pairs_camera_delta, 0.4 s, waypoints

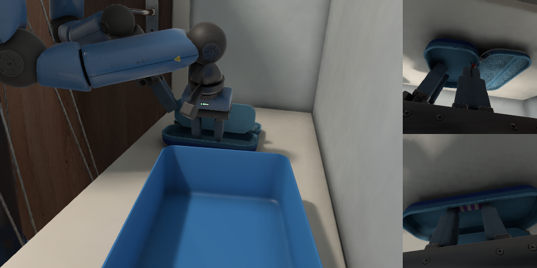R 15 10 780, 3 78 62, -98 -11 18, 37. L -71 -68 838, 52 83 20, 22 -35 91, 1. Base. Camera 317, 4 -93 -36

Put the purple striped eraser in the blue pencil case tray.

R: position x=+0 y=+8 z=+2 rotation rx=-0.1 ry=+0.2 rz=+0.0 grip=+15 | L: position x=+0 y=+0 z=+0 rotation rx=+0.1 ry=+0.2 rz=+0.0 grip=+40 | base forward=+0 left=+0 turn_left=+0.0
